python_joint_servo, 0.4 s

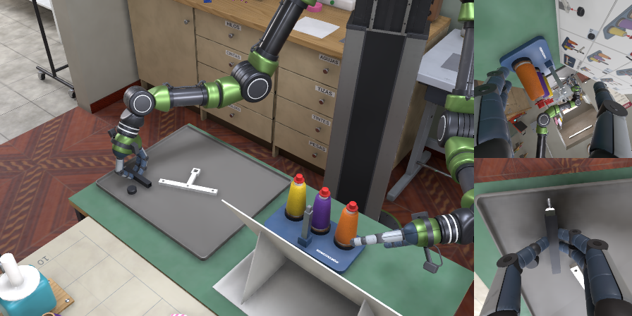R joints 46 23 77 16 -66 152, 503 -619 849, -5 2 -100, -94 34 5, 9, tips 0 -13 144, 12 13 146, -12 13 147. L joints 9 21 76 80 -76 136, 627 88 958, -7 -78 -62, 70 -48 53, 126, tips 0 75 145, 12 -74 147, -12 -74 147. Torso joints 645. Base. Camera 1405 45 1787, -73 -27 -63, -35 94 0
right.servo_j([0.800, 0.399, 1.343, 0.288, -1.157, 2.657])
right.gripper.move(0.009)
right.move_thumb(0.000, -0.013, 0.144)
right.move_index(0.012, 0.013, 0.146)
right.move_middle(-0.012, 0.013, 0.147)
left.servo_j([0.151, 0.373, 1.332, 1.400, -1.333, 2.371])
left.gripper.move(0.126)
left.move_thumb(0.000, 0.075, 0.145)
left.move_index(0.012, -0.074, 0.147)
left.move_middle(-0.012, -0.074, 0.147)
torso.move(0.645)
base.move(0.000, 0.000, 0.000)

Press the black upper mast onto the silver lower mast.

right.servo_j([0.629, 0.329, 1.505, 0.149, -1.135, 2.637])
right.gripper.move(0.000)
right.move_thumb(0.000, 0.014, 0.128)
right.move_index(0.012, -0.010, 0.135)
right.move_middle(-0.012, -0.012, 0.134)
left.servo_j([0.151, 0.373, 1.330, 1.400, -1.334, 2.370])
